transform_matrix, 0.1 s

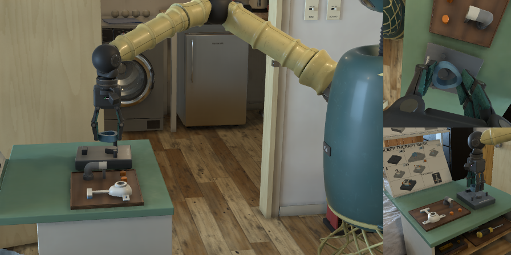R 833 -181 100, 1 0 -100, 100 1 1, 57. Camera 793 1698 683, -11 -95 -29, -99 11 1
matrix: -0.012 1.000 0.008 0.833 1.000 0.012 -0.004 -0.181 -0.004 0.008 -1.000 0.100; gripper: 0.057

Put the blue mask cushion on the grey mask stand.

matrix: -0.002 1.000 0.005 0.828 1.000 0.002 -0.012 -0.197 -0.012 0.005 -1.000 0.100; gripper: 0.055
